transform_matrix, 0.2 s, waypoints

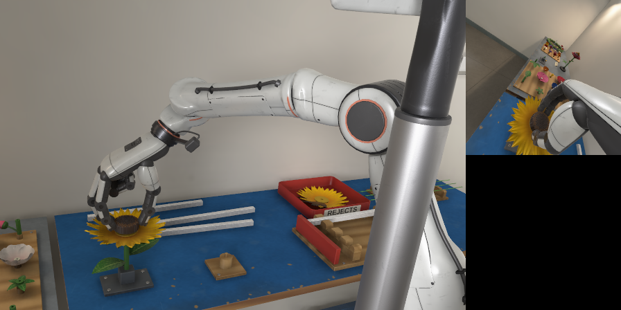R 392 539 169, 1 0 -100, -24 97 0, 45, tips 21 32 176, 34 98 178, 9 100 178, -14 61 79, -31 59 72. Base. Camera -491 361 659, 94 -4 -35, -2 -100 8
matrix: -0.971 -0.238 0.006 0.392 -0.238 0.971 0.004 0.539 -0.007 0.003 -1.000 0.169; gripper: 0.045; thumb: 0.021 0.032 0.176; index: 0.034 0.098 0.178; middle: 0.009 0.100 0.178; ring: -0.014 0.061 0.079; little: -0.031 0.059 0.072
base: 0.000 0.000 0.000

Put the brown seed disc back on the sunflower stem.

matrix: -0.971 -0.239 0.009 0.392 -0.239 0.971 0.004 0.537 -0.009 0.002 -1.000 0.167; gripper: 0.032; thumb: 0.021 0.031 0.176; index: 0.034 0.098 0.179; middle: 0.008 0.100 0.178; little: -0.030 0.059 0.072
base: 0.000 0.000 -0.001
